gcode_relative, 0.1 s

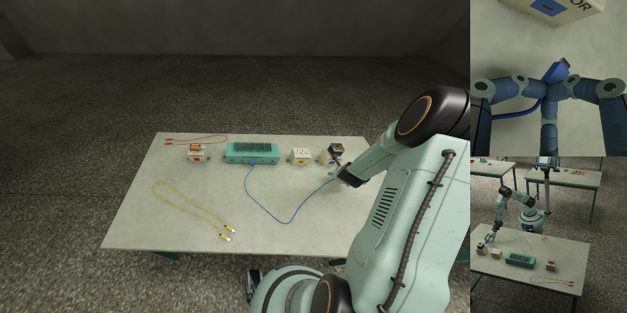R 478 -320 56, 48 -44 -76, -31 -90 32, 1, tips 0 -11 133, 6 2 131, -7 5 134. Base. Camera 45 211 736, 63 1 -78, 1 -100 0

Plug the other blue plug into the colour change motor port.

G91 G1 X0.6 Y0.4 Z0.2 A0.1 B-0.4 C3.1 S0.0
